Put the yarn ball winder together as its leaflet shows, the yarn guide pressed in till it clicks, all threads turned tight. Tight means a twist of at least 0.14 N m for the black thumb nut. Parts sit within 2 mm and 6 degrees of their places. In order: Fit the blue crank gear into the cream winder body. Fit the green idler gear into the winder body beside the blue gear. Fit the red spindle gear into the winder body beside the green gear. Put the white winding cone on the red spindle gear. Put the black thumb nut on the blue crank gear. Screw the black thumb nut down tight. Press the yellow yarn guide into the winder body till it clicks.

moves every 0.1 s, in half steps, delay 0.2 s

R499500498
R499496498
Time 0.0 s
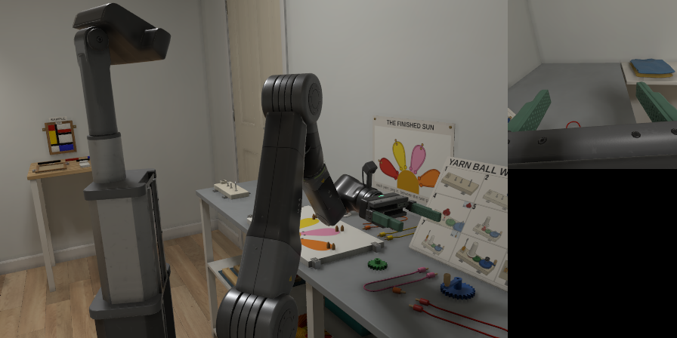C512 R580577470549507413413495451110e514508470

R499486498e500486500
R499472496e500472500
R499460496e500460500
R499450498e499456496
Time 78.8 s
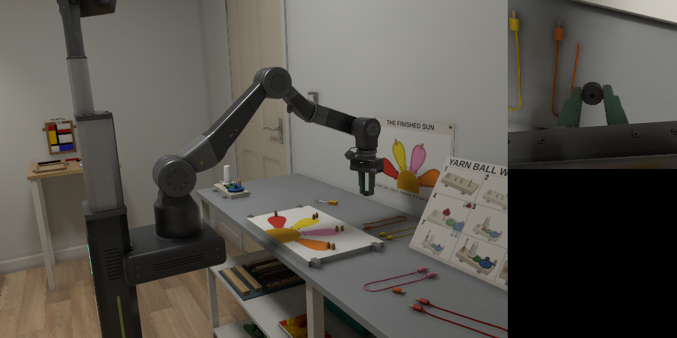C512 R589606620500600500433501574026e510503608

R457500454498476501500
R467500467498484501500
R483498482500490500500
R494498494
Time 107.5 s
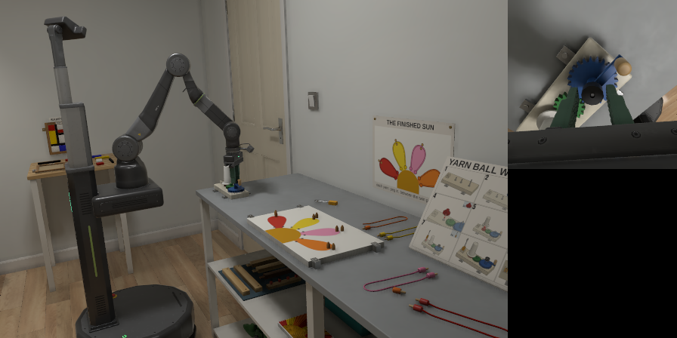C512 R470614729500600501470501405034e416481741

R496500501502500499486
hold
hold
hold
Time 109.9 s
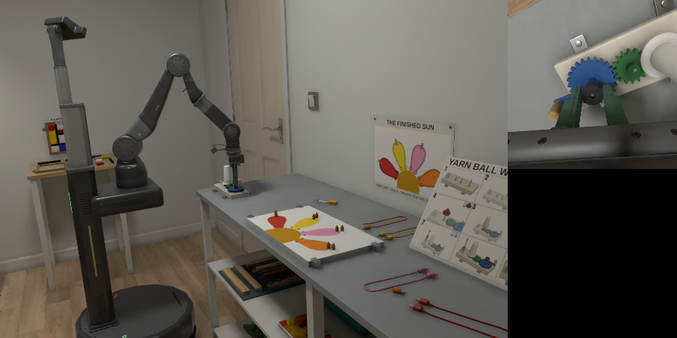C512 R470615729501600500502500600026e416481741

R498498501502610499500
R498498501502610499500
R498498501502610499500
R498498501502610499500
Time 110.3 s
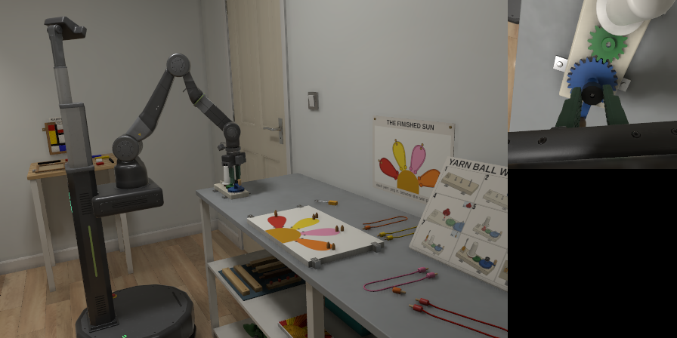C512 R470615729500600499574500567026e416481741

R498498501502610499500
R498498501502612499500
R498498501502612499500
R498498501502610499500
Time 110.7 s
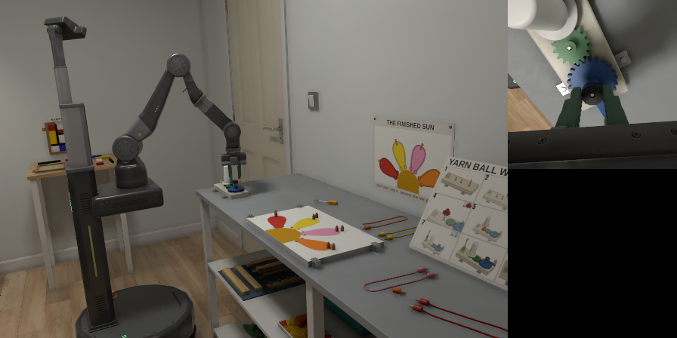C512 R470615729500600500600500491026e416482741

R498498501500610500500
R498498501500610500500
R498498501500602500500
R498498501500566500500
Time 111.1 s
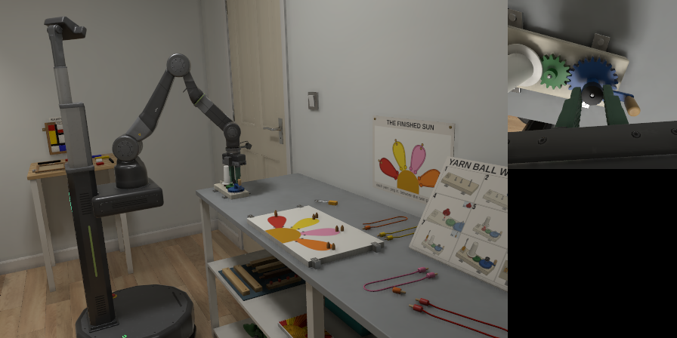C512 R470615729500600500561501421026e416482741

hold
hold
hold
R498498501500500500510
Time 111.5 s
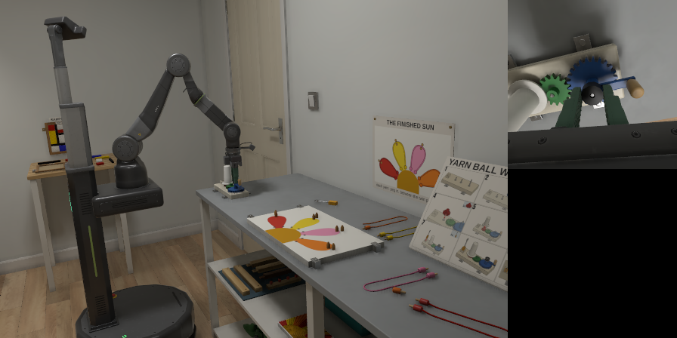C512 R470615729500600501526501403026e416482741

R498498501500500500508
hold
hold
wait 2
R498500501499478498500
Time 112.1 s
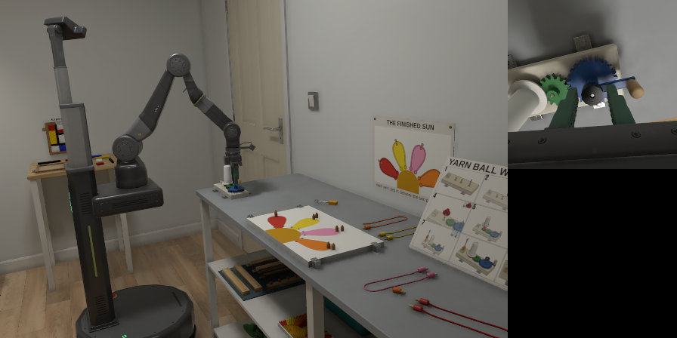C512 R470615729500600501526501403036e416482741

R498498501499438498500
R498498501500408500500
R497498499500398500500
R497498499500398500500
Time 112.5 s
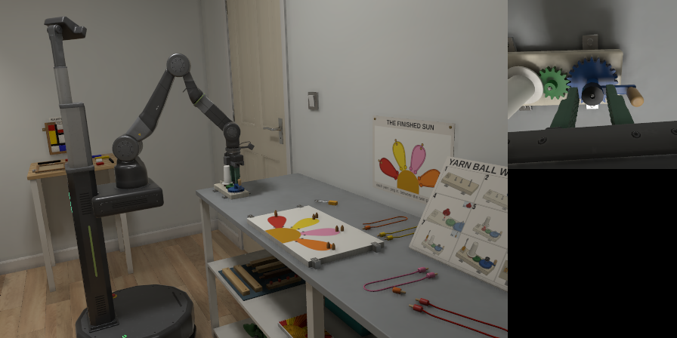C512 R470615729500600500554500416034e416482741

R496498501500398500500
R498498501500398500500
R498498501499398498500
R498498501499398498500
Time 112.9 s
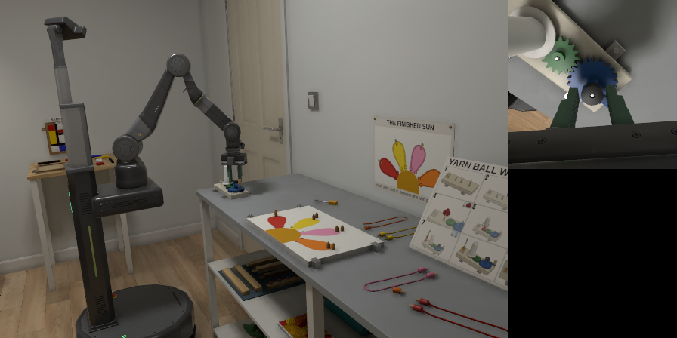C512 R470615729500600500597500476034e416482741

R496498501500398500500
R497498499500398500500
R497498499500398500500
R498498501500398500500
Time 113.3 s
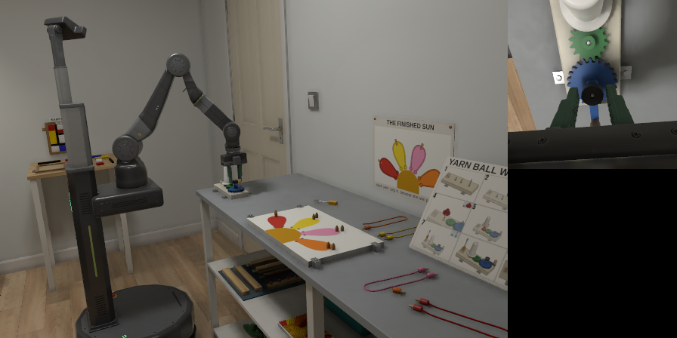C512 R470615729500600500587500549034e416481741

R498498501499398498500
R498498501499398498500
R498498501500398500500
R498498501500398500500
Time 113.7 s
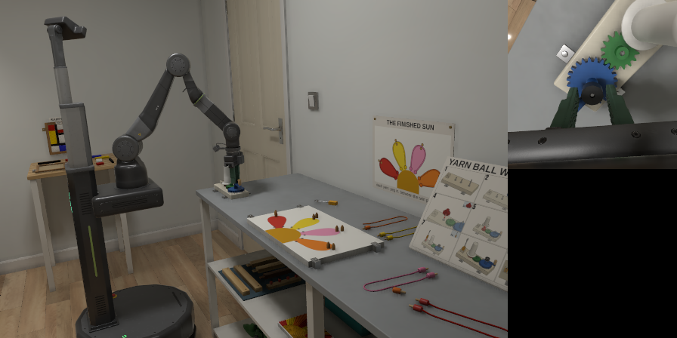C512 R470615729501600500529499596034e416481741

R497500499499398498500
R497498499499398498500
R498498501497398499500
R498498501497398499500
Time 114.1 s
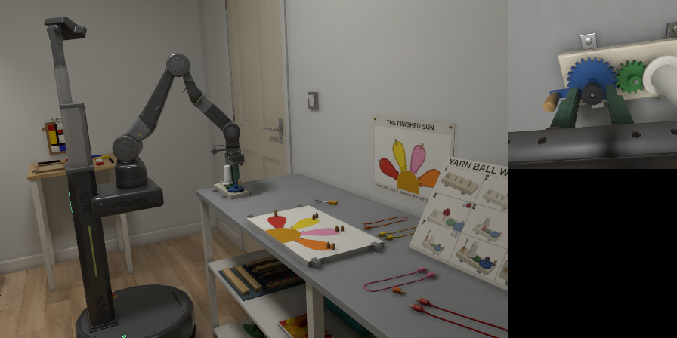C512 R470615729501600501455500589034e416481741

R496498501500398500500
R498498501500420500500
R498498501500460500500
hold
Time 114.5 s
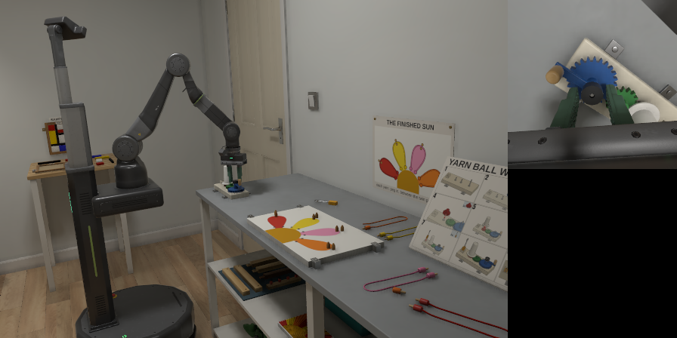C512 R470615729501600501406500535034e416481741

hold
R497498499500500500486
hold
hold
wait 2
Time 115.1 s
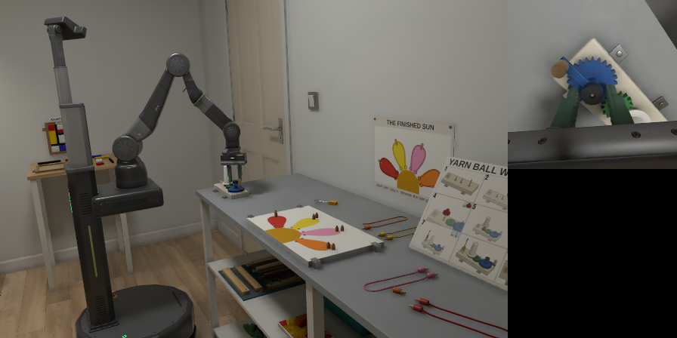C512 R470614729500600501403500525034e416481741

hold
R498498501499524498500
R498500501500564500492
R498500501500590500500
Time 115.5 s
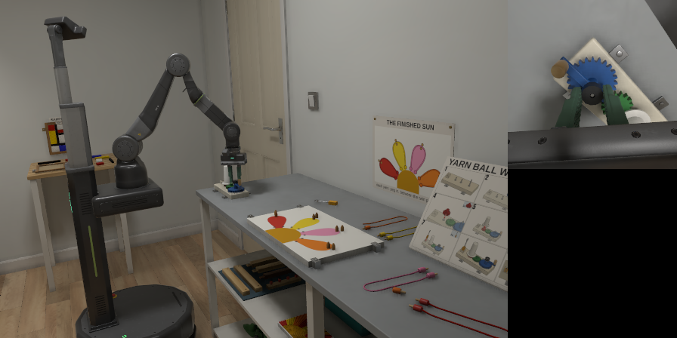C512 R470614729501600501404500527026e416481741

R498500501500600500500
R498500501500602500500
R498500501500600500500
R498500501500600500500
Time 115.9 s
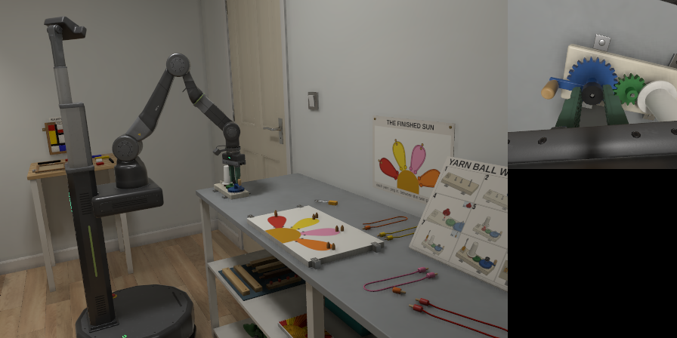C512 R470615729501600500441500581026e416481741

R498500501500602500500
R498500501502602499500
R498500501502600499500
R498500501500600500500
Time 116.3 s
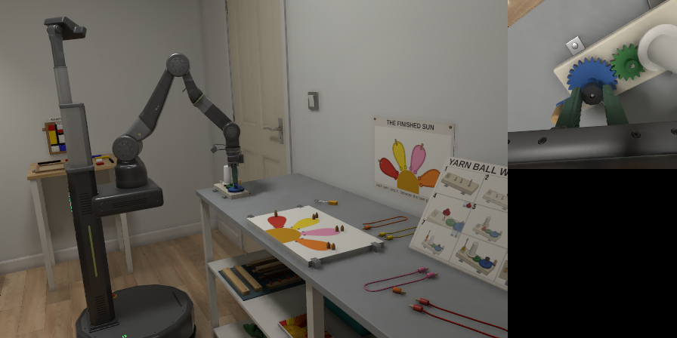C512 R470615729501600500512500599026e416481741

R498500501502602499500
R498500501502602499500
R498500501502600499500
R498500501502600499500
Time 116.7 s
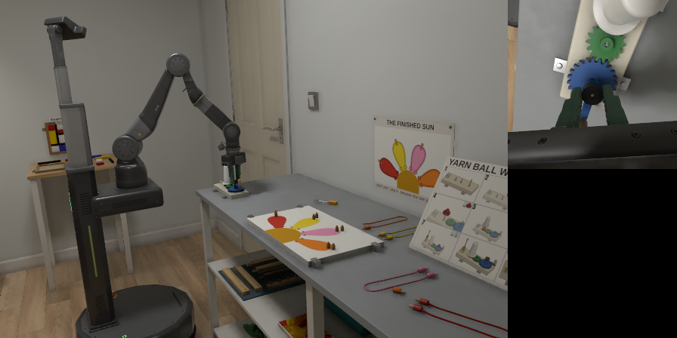C512 R470615729501600500577500564026e416481741

R498500501502602499500
R497500499502602499500
R497500499500602500500
R497500499500578500500
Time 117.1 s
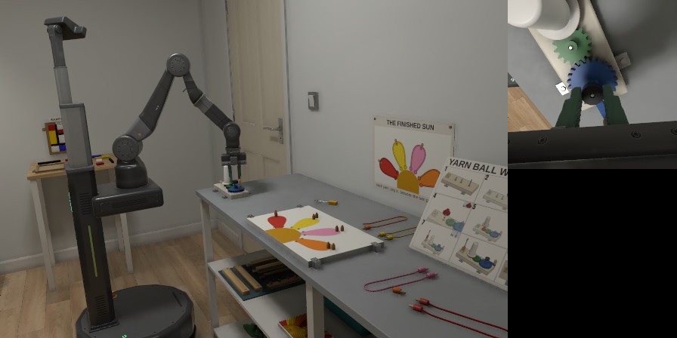C512 R470615729500600500600500495026e416481741

R498500501500540500500
hold
hold
R498500501500522500500
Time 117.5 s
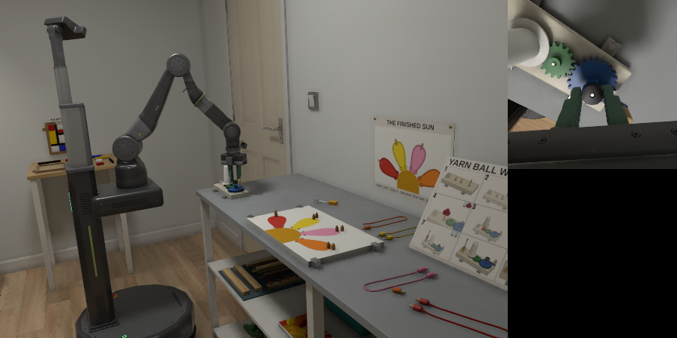C512 R470615729500600500588500452027e416482741

R498500501500540500500
R498500501500532500500
hold
hold
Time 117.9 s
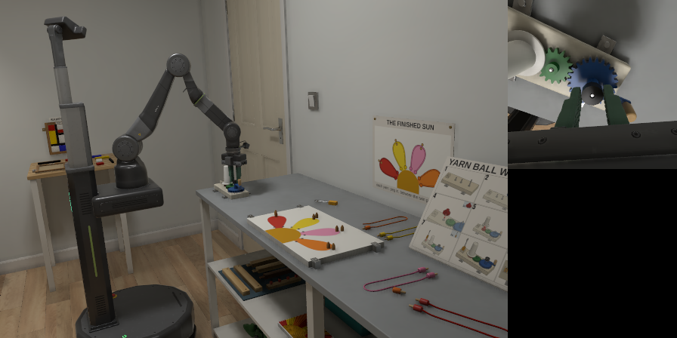C512 R470615729500600500579500438027e416482741

R497498499500524500500
R497498499500542500500
R498498501500530500500
hold
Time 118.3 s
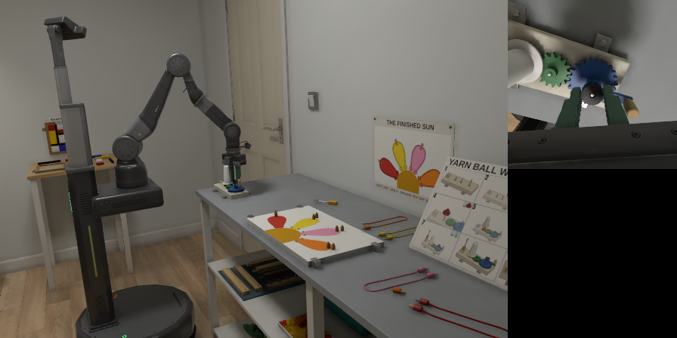C512 R470615729500600500570500428027e416482741

hold
R498498501499524498500
R498498501500542500500
R498498501502532499500
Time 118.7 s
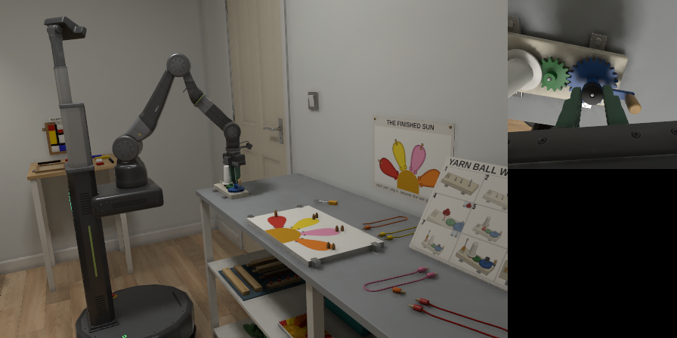C512 R470615729500600500562500422027e416482741

hold
hold
R496500499500502500518
hold
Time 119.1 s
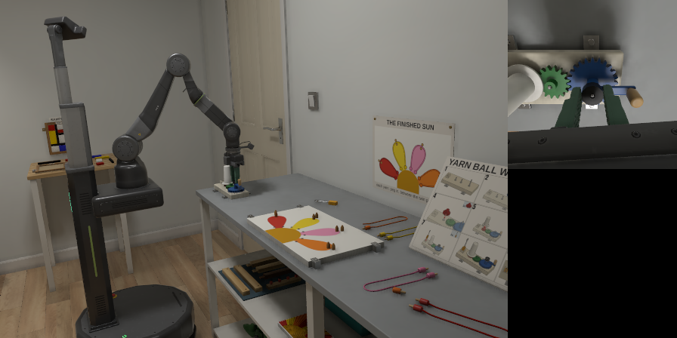C512 R470615729501600501548500412027e416481741

hold
hold
R498498501
hold
hold
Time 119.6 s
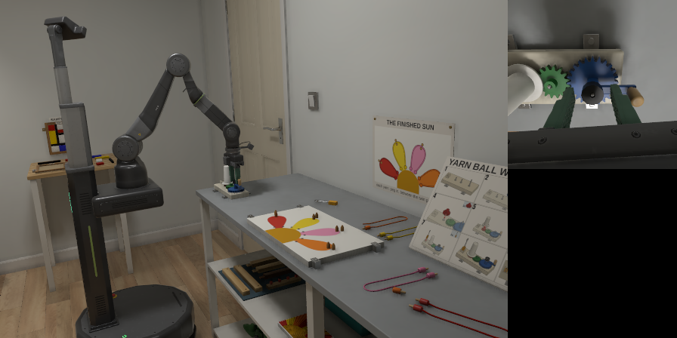C512 R470615729500600501547501412045e416481741

hold
R501480497498498501500
R505462496497494499500
R518454490496482493500
R532456483492468490525
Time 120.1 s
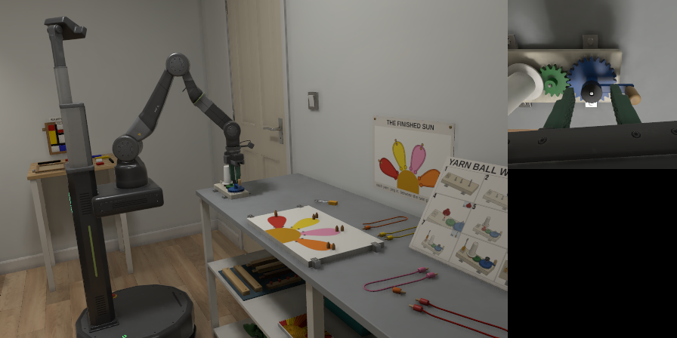C512 R471612728500600500548500412045e415481741

R559466469487454487500
R584478456484444484500
R600490446480438484500
R606494445476434485500
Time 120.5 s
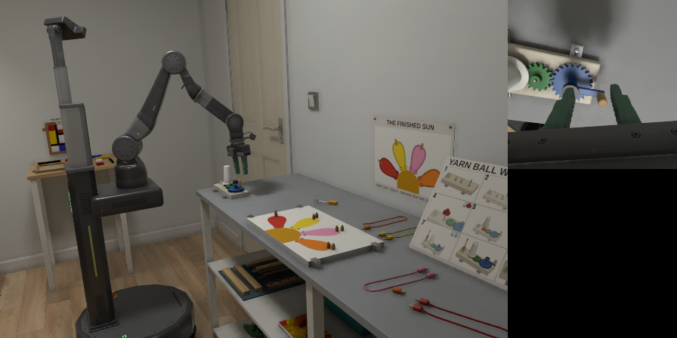C512 R478605725507600495566492425045e412478740

R608496444472432486500
R609498443468432488500
R608498444464434489500
R608496444463436492500
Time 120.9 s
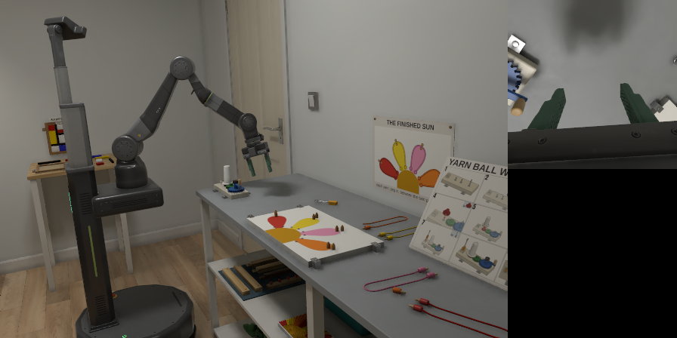C512 R504603711524596484592472474070e421485737

R608500444461438492500
R608510444459438493500
R604522445456440496500
R603530448453442497500
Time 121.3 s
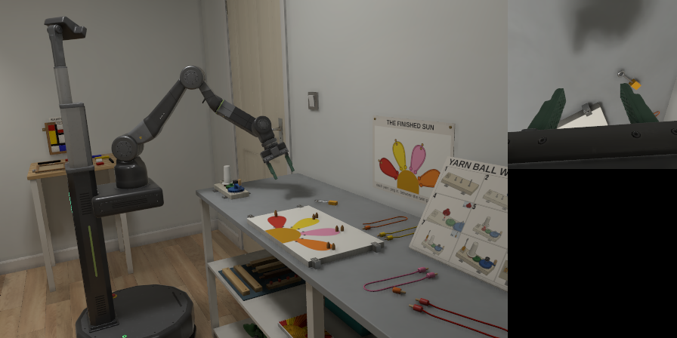C512 R528603699539588474591468527070e431495733

R596536452453446499500
R586538455456450500500
R570536463462460500500
R553530471468470500500
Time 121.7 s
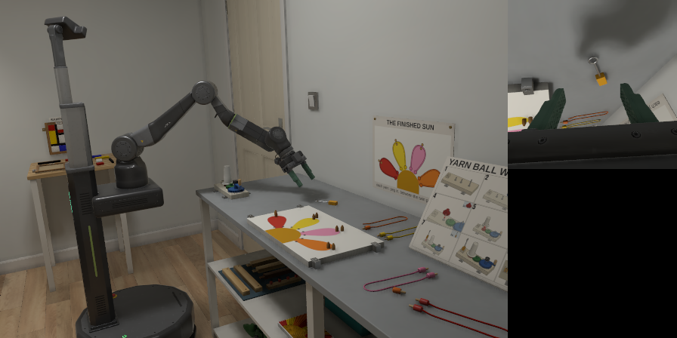C512 R549610688552578465570484570070e443512728

R538524481480482498500
R523518488490492497500
R510510492497496499500
hold
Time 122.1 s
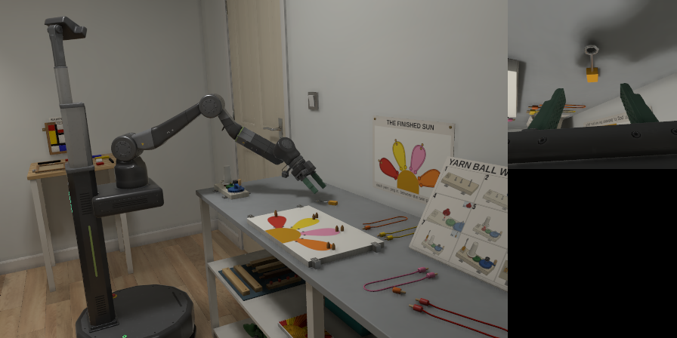C512 R560617682559571462555500583070e450526725

hold
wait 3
R499496503
hold
hold
